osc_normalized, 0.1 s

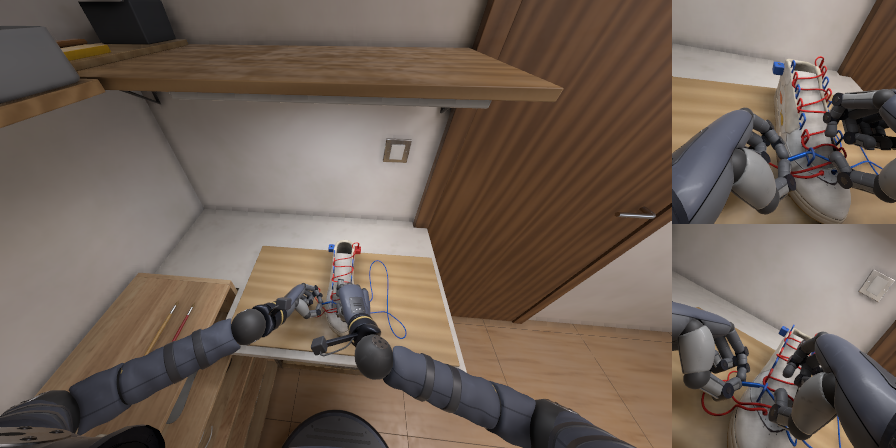R 433 24 965, 40 28 -87, 89 8 44, 7, tips 18 31 107, 18 61 108, 6 43 74, -10 40 66, -21 39 60. L 430 71 933, 7 -76 -64, -99 -12 3, 0, tips 18 -37 106, 19 -53 108, 6 -45 63, -10 -43 57, -22 -42 51. Base. Camera 131 7 1561, 71 6 -70, 8 -100 0

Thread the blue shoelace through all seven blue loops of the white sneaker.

[-0.003, -0.037, 0.031, 0.000, 0.000, 0.000, 0.90, 0.000, 0.000, 0.000, 0.000, 0.000, 0.000, 0.000, 0.000, 0.000, 0.000, 0.000, 0.000, 0.000, 0.000, 0.000, 0.021, 0.086, 0.024, 0.073, 0.011, -0.002, 1.00, 0.000, 0.000, 0.000, 0.000, 0.000, 0.000, 0.000, 0.000, 0.000, 0.000, 0.000, 0.000, 0.000, 0.000, 0.000, 0.000, 0.000, 0.000]
